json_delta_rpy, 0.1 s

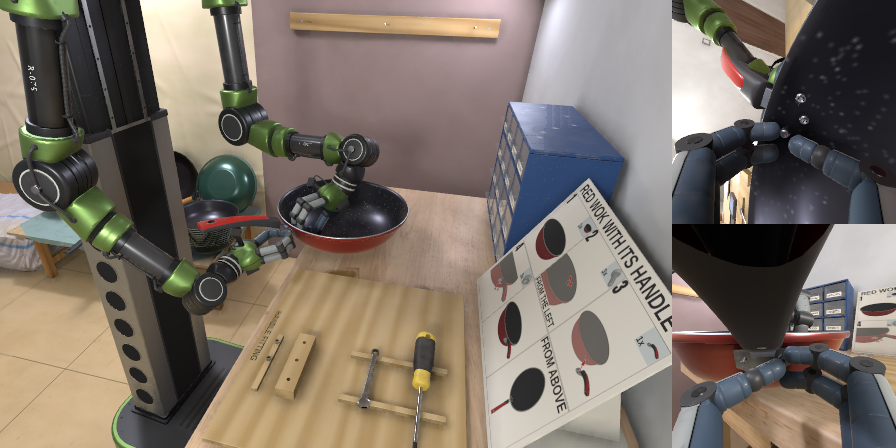R 328 16 940, 69 66 29, 67 -74 8, 0, tips 0 -7 129, 12 8 131, -12 2 128. L 337 21 949, -47 -77 -43, 5 47 -88, 7, tips 0 13 129, 12 -12 130, -12 -11 131. Base. Camera 699 -742 1439, -29 82 -49, 94 34 2

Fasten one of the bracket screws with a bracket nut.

{}
